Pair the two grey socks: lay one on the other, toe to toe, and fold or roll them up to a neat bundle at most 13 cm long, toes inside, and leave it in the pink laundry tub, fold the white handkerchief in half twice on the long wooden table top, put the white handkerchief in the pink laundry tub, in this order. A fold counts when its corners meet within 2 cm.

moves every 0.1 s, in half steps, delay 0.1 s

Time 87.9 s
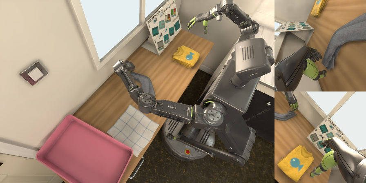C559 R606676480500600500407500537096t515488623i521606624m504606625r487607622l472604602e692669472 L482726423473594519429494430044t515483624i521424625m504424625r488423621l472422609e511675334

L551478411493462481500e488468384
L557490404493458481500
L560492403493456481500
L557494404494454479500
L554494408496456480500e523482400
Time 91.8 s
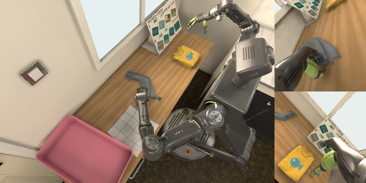C559 R606676479500600500407500537096t515488623i521606624m504606625r487607622l472604602e692668472 L512738377500600500491500400035t515479625i521429625m504429625r488428621l472427609e516670281

Lt500494500i500506500m500505500r500505500l500505500
Lt500494500i500506500m500505500r500505500l500505500
Lt499494500i500506500m500505500r500505500l500505500
Lt499494500i500506500m500505500r500505500l501505500
Lt500494500i500506500m500506500r500505500l501505500
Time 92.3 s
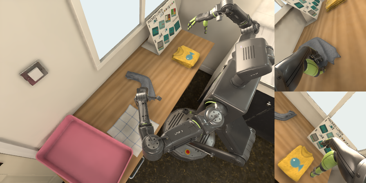C559 R606676479500600500407500537096t515488623i521606624m504606625r487607622l472604602e692668472 L512738377500600500491500400018t515470625i521438626m504437626r488436622l472435609e516670281

Lt500494500i500506500m500506500r500505500l500505500
Lt500494500i500506500m500506500r500505500l500505500
Lt500494500i500506500m500506500r500505500l500505500
Lt500493499i500507499m500506499r500505500l500505500
Lt500493499i500507498m500506499r500505500l500505500
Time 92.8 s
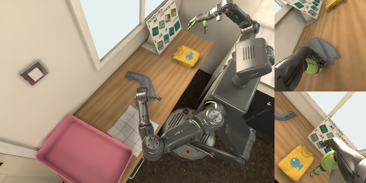C559 R606676479500600500407500537096t515488623i521606624m504606625r487607622l472604602e692668472 L512738377500600500491500400000t515461625i521446626m504446626r488444622l472443609e516670281

Lt500494499m500505500r500505500l500505500
Lm500505500r500505500l500505500
Lt502485494i499507497m500504497r500505500
Lt503473488i498514494m501507495
Lt505464481i497519491m501510493
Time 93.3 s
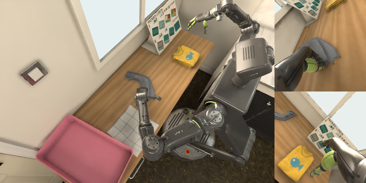C559 R606676479500600500407500537096t515488623i521606624m504606625r487607622l472604602e692668472 L512738377500600500491500400000t515459625i521451625m504450627r488452622l472451609e516670281

L502490499t505466482
L504474499
L511466497502496501500t506472484
L520470496504490499500m501508496
L528482496508482500500
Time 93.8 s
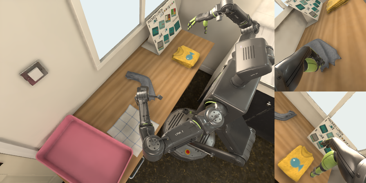C559 R606676479500600500407500537096t515488623i521606624m504606625r487607622l472604602e692668472 L513734377499600501493501400000t513451623i522451625m504451625r488453622l472452609e517669280

L537494496512474501500t502506502i499499500m501498501r500496500l500498500
L538504497515472500500l500496500
L538508499513474500500m501499500
L527514500510480501500t503486495i498510496m500504498
L513520500506488500500t502487495i498510496
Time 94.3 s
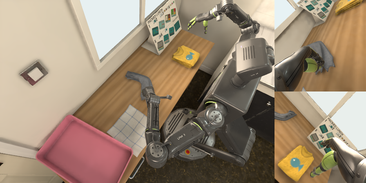C559 R606676479500600500407500537096t515488623i521606624m504606625r487607622l472604602e692668472 L522733377498599511514511402000t514454624i522448626m504450625r488450622l472448609e520671274

L504520499t501495498i499506498m500501499
Lt501504500i500502499m500499500
hold
Lt501502499
Lt500500499
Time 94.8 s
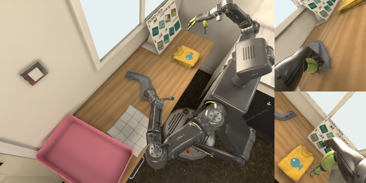C559 R606676479500600500407500537096t515488623i521606624m504606625r487607622l472604602e692668472 L524736377497599514519514403000t514454623i522448626m503450625r488450622l472448609e520673273

L498494499t500502500i500500501m499497500r500497500l500497500
L498488499t500513502i502489502m499488502r500492500l499491501
L499482498t500525502i501476502m498477503r500480501l499482501
L501480498t500526501i500481500m500480501r500478500l501482500
L498482499498502499500i499486499m501487499l501485499
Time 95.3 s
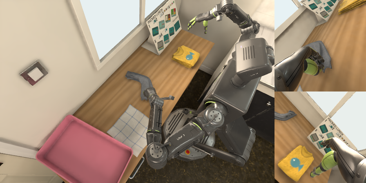C559 R606676479500600500407500537096t515488623i521606624m504606625r487607622l472604602e692668472 L524734377497599514519514403014t514467624i524437628m502438627r488440622l471438610e520673273

L492484498496506501500t501508500i498494498m502493498r500492499l501491499
L486486498496508501500t501502500m501497499l500495499
L482488497496510499500i499499499
L482490497494510498500e498484506
L480490496494510500500t501499501i500501500
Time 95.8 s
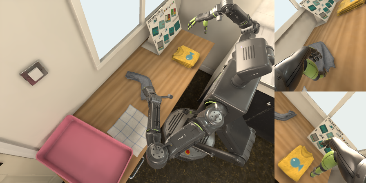C559 R606676479500600500407500537096t515488623i521606624m504606625r487607622l472604602e692668472 L521730376498599511513511402045t514484624i521423626m503424626r488424621l472422609e521670273

L480492496494510500500
L480496496494512498500t500499500
L480498498494512498500
L480498498494510500500
L482496497496510501500
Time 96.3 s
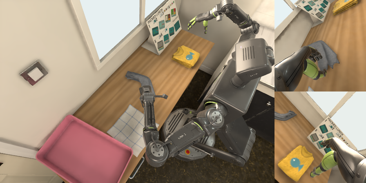C559 R606676479500600500407500537096t515488623i521606624m504606625r487607622l472604602e692669472 L516729375500600505503505400043t515482624i521424626m503424626r488424621l472422609e520668275

L486496498496508499500
L488498499496508499500
L488498499496508501500
L490498497
hold
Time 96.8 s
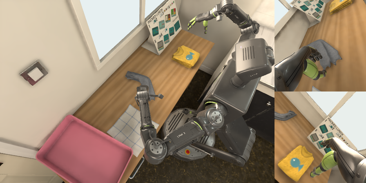C559 R606676479500600500407500537096t515488623i521606624m504606625r487607622l472604602e692669472 L512729375500600501495501400043t515482624i521424626m503424626r488424621l472422609e518667277

hold
hold
L496516505500502500500
L495532511500506500500
L495540511
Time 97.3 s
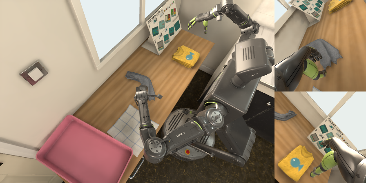C559 R606676479500600500407500537096t515488623i521606624m504606625r487607622l472604602e692669472 L510731375500600500494500400043t515482624i521424626m503424626r488424621l472422609e518668278

L498542508500504500500e491506516
L499536504e494504515
L499526502
L501514498
hold
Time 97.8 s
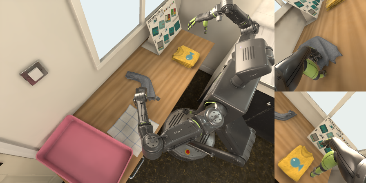C559 R606676479500600500407500537096t515488623i521606624m504606625r487607622l472604602e692669472 L510740377499600501491501400042t515482624i521425625m504425625r488423621l472422609e516670282

Li499498500m501499500
hold
Lt500495500i500504500m500504500r500505500l500506500
hold
Lr500505500l501506500
Lt500496500i500505500m500504500r500505500l501506500
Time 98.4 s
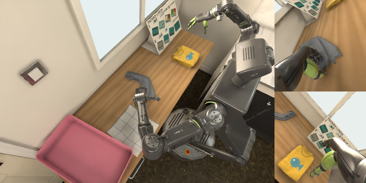C559 R606676479500600500407500537096t515488623i521606624m504606625r487607622l472604602e692669472 L510740377499600501491501400037t515479624i521427625m504428625r488428621l472427609e516670282

Lt500496500i500505500m500504500r500505500l500505500
Lt500496500i500505500m500504501r500505500l500505500
Lt500495500i500505500m500504501r500505500l500505500
Lt500495500i500505500m500504500r500505500l500505500
Lt500495500i500505500m500505500r500505500l500504500
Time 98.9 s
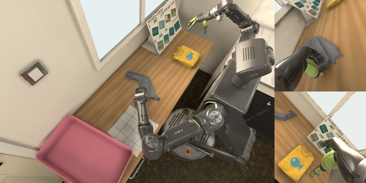C559 R606676479500600500407500537096t515488623i521606624m504606625r487607622l472604602e692669472 L510740378499600501491501400026t515474624i521432626m504433625r488436621l472435609e516670282

Lt500495500i500506500m500505500r500505500l500504500
Lt500495500i500506500m500505500r500505500l500504500
Lt500495500i500506500m500505500r500505500l500504500
Lt500495500i500506500m500505500r500505500l500504500
Lt500495500i500507500m500505500r500505500l500504500
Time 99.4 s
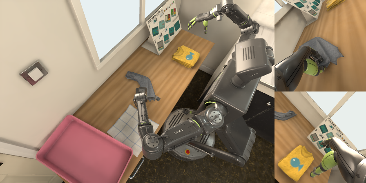C559 R606676479500600500407500537096t515488623i521606624m504606625r487607622l472604602e692669472 L510740378499600501491501400012t515466625i521438626m504441625r488443622l472442609e516670282

Lt500495500i500507499m500505500r500505500l500504500
Lt500495500i500507499m500505500r500505500l500505500
Lt500495500i500507500m500505500r500505500l500505500
Lt500494500i500504500m500505500r500504500l501505500
Lt500492499i499500499m500505500
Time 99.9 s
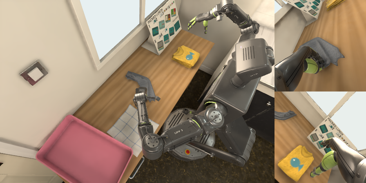C559 R606676479500600500407500537096t515488623i521606624m504606625r487607622l472604602e692669472 L510739378499600501491501400000t515462625i522446626m504448626r487451622l472449609e516670282

Lt500493499i499502499m500501500
Lt501482493i499512496m501504497
Lt503469485i499519493m501508495
L499506496t505461478i498524489m501511494
L502490494
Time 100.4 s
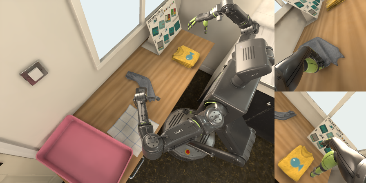C559 R606676479500600500407500537096t515488623i521606624m504606625r487607622l472604602e692669472 L510740377499600501491501400000t515460625i521447626m504448625r487453622l473451609e516670282

L503472497
L511460499500494500500
L523462500500488500500
L535476500500482500500
L546492501498474499500t505470483
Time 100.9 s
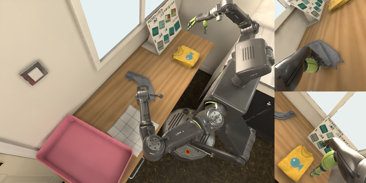C559 R606676479500600500407500537096t515488623i521606624m504606625r487607622l472604602e692669472 L513732377500600501497501400000t514452622i521451625m502447626r487453622l473451609e517668280

L549502502498470499500t506471483
L545504503500472500500
L531514501502482501500
L515522500500492500500
L504516499
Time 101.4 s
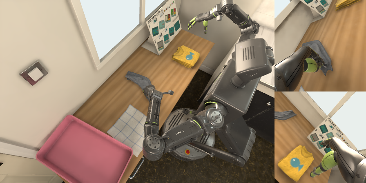C559 R606676479500600500407500537096t515488623i521606624m504606625r487607622l472604602e692669472 L524734378500600500518500402000t513451622i521451625m502446626r487453622l473451609e517667281

hold
L500500500
hold
Lt506472484i498518491l499499500
L501496498t504487493i499506497m502502497r499490502l497491503
L501494498t502517502i500482502m501483500r498475503l498479503
L499490498t502534503i500470501m501471500r500468501l499468501
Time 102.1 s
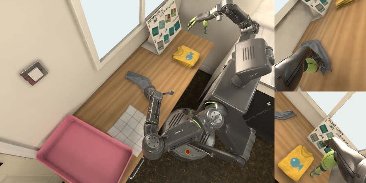C559 R606676479500600500407500537096t515488623i521606624m504606625r487607622l472604602e692669472 L525736378500600500519500402000t513451622i521450625m502445626r487451622l471449610e516668282

L501486498t502542503i500471500m502476499r500472498l501474499
L501472498i500481499m502485499r502484497l501484498e503484497
L500464500502498501500t500513499i500490499m501492499r501492498l502491498e504484495
L496480499508494502500e506498485
L491506495514492502500m500498500e510514480
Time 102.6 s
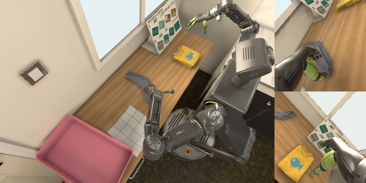C559 R606676479500600500407500537096t515488623i521606624m504606625r487607622l472604602e692668472 L525730378500600500519500402061t515492625i521417626m504416625r488414622l471414610e517666281

L493532496510494501500
L496546499504496501500
L498546499
L500534500
L500518500
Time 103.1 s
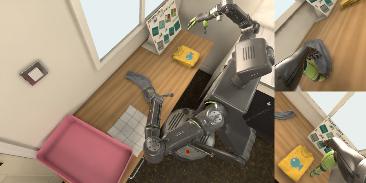C559 R606676479500600500407500537096t515488623i521606624m504606625r487607622l472604602e692668472 L523738378498600507524507403064t515493624i521414626m504414625r488413621l472411609e517670279

hold
hold
hold
L499508498t501493501i500504500m500505500r500505500l501504500
L499506498
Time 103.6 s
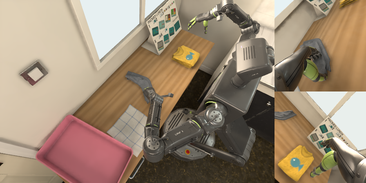C559 R607676479500600500407500537096t515488623i521606624m504606625r487607622l472604602e692668472 L523739378498600506523506403065t514494624i521414626m504414625r488413621l472411609e517671280

Li500504500m500505500r500505500l500504500
Lt501495500i500505500m500505500r500505500l500503500
Lm500505500r500505500l500504500
Lt501500500i500505500m500505500r500505500
Li500505500m500505500r500505500l500503500
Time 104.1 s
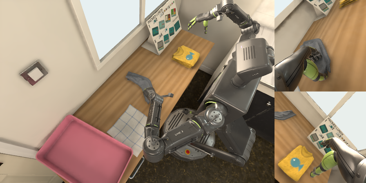C559 R606676479500600500407500537096t515488623i521606624m504606625r487607622l472604602e692668472 L524739378498600506523506403056t514493624i521421626m504421625r488421621l473418610e517671280

Li500506500m500505500r500505500l500503500
Li500506500m500505500r500505500l500503500
Li500506500m500505500r500505500l500503500
Li500506500m500505500r500505500l500503500
Li500506500m500505500r500505500l500504500
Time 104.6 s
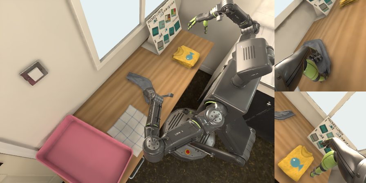C559 R606676479500600500407500537096t515488623i521606624m504606625r487607622l472604602e692668472 L523739378498600506523506403049t514494624i521430626m504430625r488430622l473423610e517671280

Li500507500m500505500r500505500
Li500507500m500505500r500505500l500504500
Li500507499m500505500r500505500l500504500
Li500507499m500505500r500505500l500504500
Li500507500m500505500r500505500l500505500
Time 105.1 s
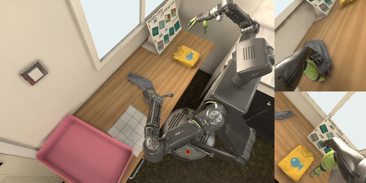C559 R606676479500600500407500537096t515488623i521606624m504606625r487607622l472604602e692668472 L523739378498600506523506403040t514494624i521439626m504438625r488438622l473429610e517671280

L499502498m500505500r500505500l500505500
L495488503498498499500i500506500m500505500r500505500l500505500
L493470510494494498500i500507499m500505500r500505500l500506500
L487448521490490497500i500507499m500505500r500505500l500506500
L485434529489488495500i500506499m500505500r500505500l500506500e488454540
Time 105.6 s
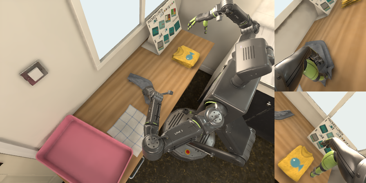C559 R606676479500600500407500537096t515488623i521606624m504606625r487607622l472604602e692668472 L522735380499600503527503404031t515493624i521449626m504445626r488446622l472438610e516669281

L480436538487484494500m500505500r500505500l500506500
L474442546483480493500m500506500r500505500l500506500
L469452555481478492500t501484499i499503499m500502499l500509500
L467462561482474490500t502468495i499505497m500504496r500498500l500504500
L464476565480472490500t500486500i500494502m500497500l501500499
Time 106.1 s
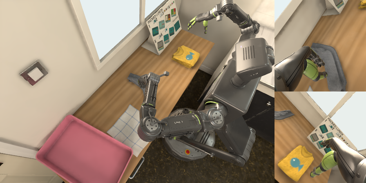C559 R606676479500600500407500537096t515488623i521606624m504606625r487607622l472604602e692668472 L515720392506599489544487411015t515484624i521456623m504452625r488452622l472448610e512657298

L462488566481472488500t499493501
L462506566481470486500t499497502e505492604
L460522563481470486500t500493501e509506605
L462532560481474486500t500492500e512522601
L465540554484476485500t500492500e515534596
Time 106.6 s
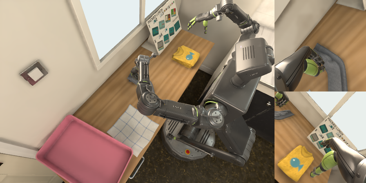C559 R606676480500600500407500537096t515488623i521606624m504606625r487607622l472604602e692668472 L504721410524594474563465431002t515467625i521450625m504450625r487449622l473447609e512654326

L473546542487480488500t500493500e517536582
L481546530490484491500t500494500
L484538520494490492500t501488496i499506498m500503499
L488530511495492494500t502479491i499512495m500506497
L494516505t502480491
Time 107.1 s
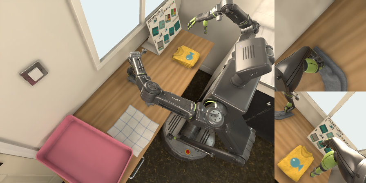C559 R606676480500600500407500537096t515488623i521606624m504606625r487607622l472604602e692668472 L498732419539587469567451445000t515458624i521449626m504450625r487449622l473447609e516664347

Lt502488495i499508496m500503498
L501498498t503483493i498513495m501506498r500504500l500504500
Lt505472485i497520491m501509496
Lt505468482i497523489m501510495
Li497522489
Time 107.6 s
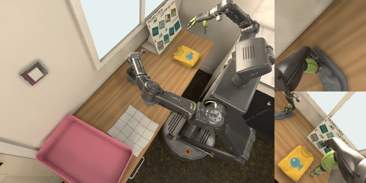C559 R606676480500600500407500537096t515488623i521606624m504606625r487607622l472604602e692668472 L498734420539587469568450446000t514455623i522450626m504453625r487452622l472450609e517666349

Lm502509495
L499496498t502499500i499503499m502498500r500496500l500498500
Lt501506502i500498501m501497501l500496500
Lt501502500i500501499
Lt500498499i500503499m500499500
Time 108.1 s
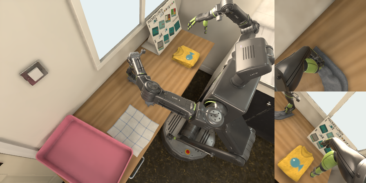C559 R606676480500600500407500537096t515488623i521606624m504606625r487607622l472604602e692668472 L498733420539587469568450446000t514457624i522449626m504451625r488450622l473448609e517666349

Lt500499499i500501500
hold
hold
Lt500498499
L504494493t500501500i500499500m500497500r500497500l499497501
L508484488t500515502i501485502m500488501r499487501l498487503
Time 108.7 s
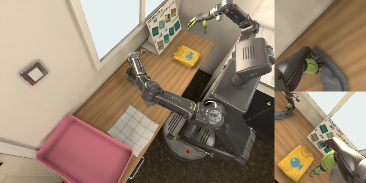C559 R606676480500600500407500537096t515488623i521606624m504606625r487607622l472604602e692668472 L498733420539587469568450446000t514457623i522449626m503450625r487449622l473447609e517666349

L510474482t500530502i502472502m499473502r500470501l498475502
L511472476502502501500t500532500i500472500m501473500r500470499l499474500
L515470471504504501500i498483498l502480498
L519468464504506501500t501510499i498490498m501488499r500491499l502489498
L523470459507508504500r500497500
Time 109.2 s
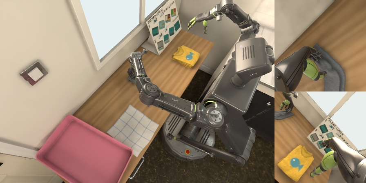C559 R606676480500600500407500537096t515488623i521606624m504606625r487607622l472604602e692668472 L501728415538588470568452444054t514489624i523420627m504421626r487417622l471417611e514661341

L524480453510514507500t501500501i499497499l501498499e487476431
L526488447514518508500e489478426
L527492445516520509500
L527494443517522511500
L525498443519522512500
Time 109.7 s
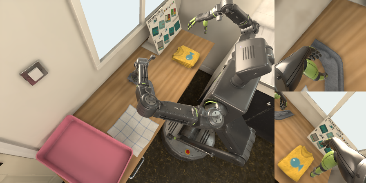C559 R606676480500600500407500537096t515488623i521606624m504606625r487607622l472604602e692668472 L508723403528593475562463431062t515492625i521415625m504414625r487414622l473412609e511656322

L527498443518522510500
L528498441518524510500
L527498443518524510500
L527498443517522507500
L525498443517522507500e521516416
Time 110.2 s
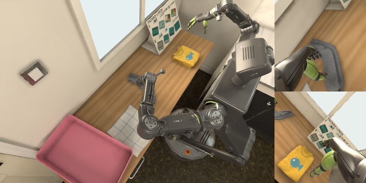C559 R606676480500600500407500537096t515488623i521606624m504606625r487607622l472604602e692668472 L515724388513598487547482414062t515492625i521415625m504414625r487414622l473412609e512659298

L522500446515520506500
L523500450515520505500
L522500452513520504500
L519500456513516506500
L518500461513514506500
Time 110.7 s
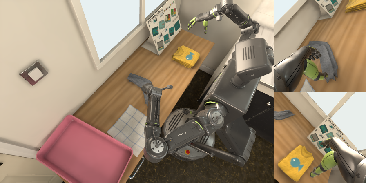C559 R606676479500600500407500537096t515488623i521606624m504606625r487607622l472604602e692668472 L522724375506600500529498404062t515492625i521415625m504414625r487414622l473412609e519665276

L515504469511512505500
L511510478508508507500
L505514485506504508500
L503516490504504507500
L501514496503502505500
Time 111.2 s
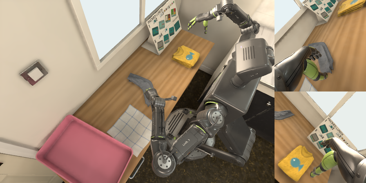C559 R606676479500600500407500537096t515488623i521606624m504606625r487607622l472604602e692668472 L525726368500600510520509403062t515492625i521415625m504414625r487414622l473412609e527670264

hold
L500500500
hold
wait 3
L499500502
hold
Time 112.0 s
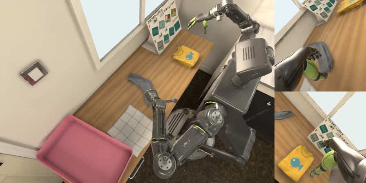C559 R606676479500600500407500537096t515488623i521606624m504606625r487607622l472604602e692668472 L526727368498599511519511402062t515492625i521415625m504414625r487414622l473412609e527671264

hold
hold
L498516499
L496536501
L493546502
